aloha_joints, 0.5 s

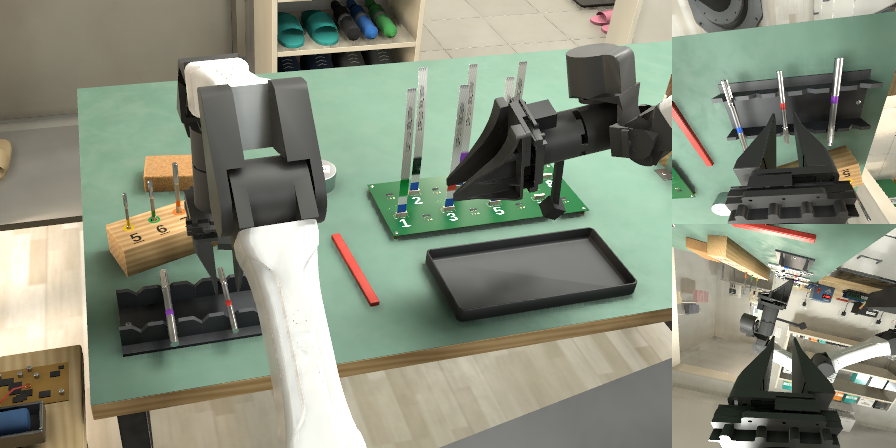R joints 20 9 132 -32 38 -23, 418 -34 163, 26 94 -21, -96 24 -13, 25. L joints 8 54 55 75 91 -2, 480 244 54, -6 3 -100, 18 98 1, 23. Camera -244 478 721, 71 -37 -60, -43 -90 5
[0.144, 0.935, 0.962, 1.311, 1.587, -0.038, 0.31, 0.356, 0.161, 2.309, -0.556, 0.655, -0.409, 0.33]

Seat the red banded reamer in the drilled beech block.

[0.144, 0.940, 0.969, 1.295, 1.575, -0.053, 0.31, 0.356, 0.161, 2.309, -0.556, 0.655, -0.409, 0.33]
